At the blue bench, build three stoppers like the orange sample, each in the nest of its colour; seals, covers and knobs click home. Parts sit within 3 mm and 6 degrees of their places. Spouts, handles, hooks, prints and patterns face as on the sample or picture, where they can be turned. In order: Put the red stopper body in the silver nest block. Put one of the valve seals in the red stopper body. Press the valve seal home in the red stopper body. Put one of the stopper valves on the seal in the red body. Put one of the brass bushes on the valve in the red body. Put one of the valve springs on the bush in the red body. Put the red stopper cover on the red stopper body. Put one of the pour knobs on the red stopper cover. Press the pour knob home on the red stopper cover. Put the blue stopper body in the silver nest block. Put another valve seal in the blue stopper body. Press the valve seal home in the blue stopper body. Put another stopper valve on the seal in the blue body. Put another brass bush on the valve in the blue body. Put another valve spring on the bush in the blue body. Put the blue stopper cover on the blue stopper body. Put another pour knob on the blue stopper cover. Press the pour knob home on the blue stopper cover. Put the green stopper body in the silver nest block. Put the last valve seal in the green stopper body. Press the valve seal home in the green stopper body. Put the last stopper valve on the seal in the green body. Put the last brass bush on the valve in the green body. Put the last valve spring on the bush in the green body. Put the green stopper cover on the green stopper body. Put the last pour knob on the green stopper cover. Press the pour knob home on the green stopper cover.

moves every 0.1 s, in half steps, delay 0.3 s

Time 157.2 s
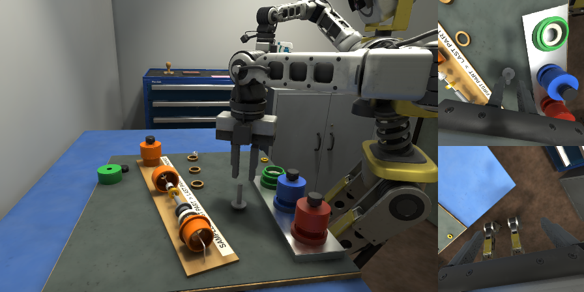C520 R542533526500600500531500595110e599467569 L513566381500600500595500470024e571507339

L500514500
L500528500
L500534500
L500530500500502500493
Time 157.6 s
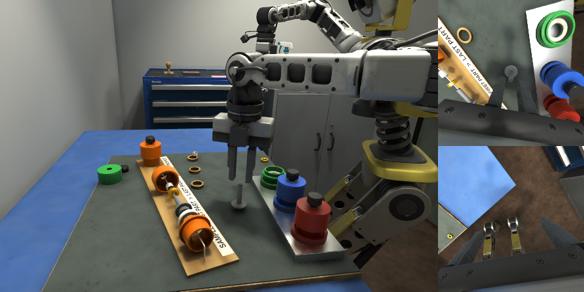C520 R542533526500600500531500595110e599467569 L512566380500600500595500470024e571507339

L500522500
L500516500
hold
hold
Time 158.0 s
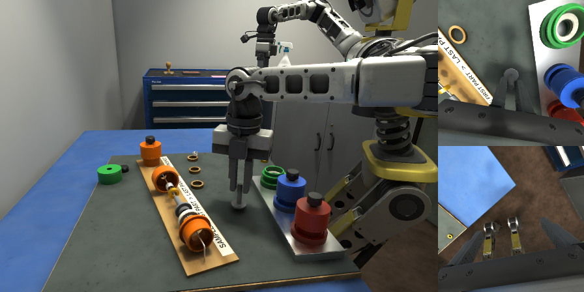C520 R542533526500600500531500595110e599467569 L513573380500600499595500469017e571508339

L500500500500498500483
hold
hold
hold
